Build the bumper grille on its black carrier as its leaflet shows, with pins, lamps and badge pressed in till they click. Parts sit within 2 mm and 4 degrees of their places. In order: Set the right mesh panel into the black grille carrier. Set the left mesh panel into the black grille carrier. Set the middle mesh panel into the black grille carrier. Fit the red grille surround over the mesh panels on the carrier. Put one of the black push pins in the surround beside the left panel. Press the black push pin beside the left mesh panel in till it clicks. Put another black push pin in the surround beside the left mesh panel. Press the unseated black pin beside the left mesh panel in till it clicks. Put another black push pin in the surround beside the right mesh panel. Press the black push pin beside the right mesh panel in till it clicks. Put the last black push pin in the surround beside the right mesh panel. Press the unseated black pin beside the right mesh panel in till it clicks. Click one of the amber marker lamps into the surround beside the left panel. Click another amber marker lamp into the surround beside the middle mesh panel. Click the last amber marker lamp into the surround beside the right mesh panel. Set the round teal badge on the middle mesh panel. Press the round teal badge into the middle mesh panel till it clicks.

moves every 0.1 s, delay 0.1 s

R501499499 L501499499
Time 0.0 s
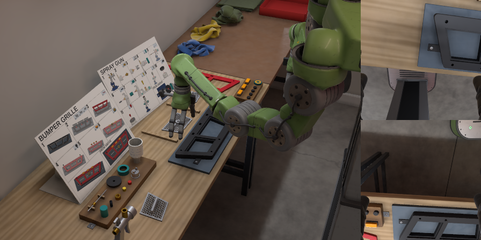C536 R620749656500600500466500406126t518426647i518574647m482574647r482426647e619705581 L503749590500600500533500594126t518574647i518426647m482426647r482574647e551702532

B500498501
B502492502
B504485503
B505477505
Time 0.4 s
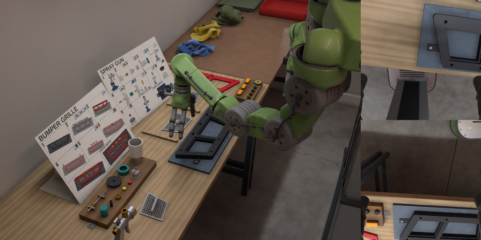C536 R620748657500600500467500406126t518426647i518574647m482574647r482426647e619705583 L503748591500600500533500594126t518574647i518426647m482426647r482574647e551701533

B507470507
B509464509
B510458511
B511453512
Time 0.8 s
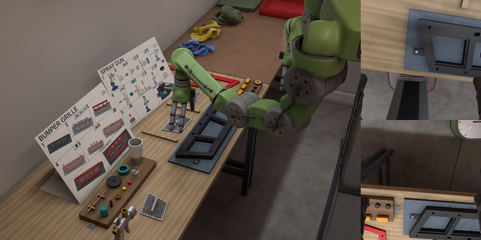C536 R619749672500600500469500405126t518426647i518574647m482574647r482426647e619705595 L503749603500600500531500595126t518574647i518426647m482426647r482574647e552701544

B512449513
B513446513
B514443514
B515441514
